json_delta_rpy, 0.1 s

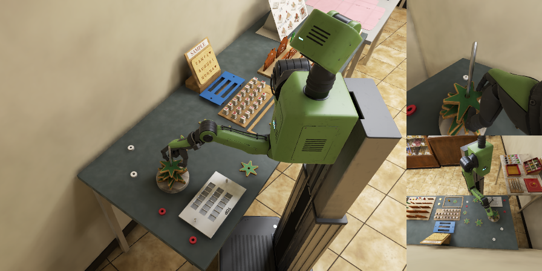R 471 -121 88, 21 36 -91, 90 -43 4, 26, tips 16 19 107, 16 75 108, 6 45 62, -10 43 55. Base. Camera 336 644 1159, 1 -65 -76, -100 -2 1

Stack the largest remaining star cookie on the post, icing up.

{"arm": {"position": {"x": -0.1, "y": -0.1, "z": -1.1}, "grip": 0.12}}
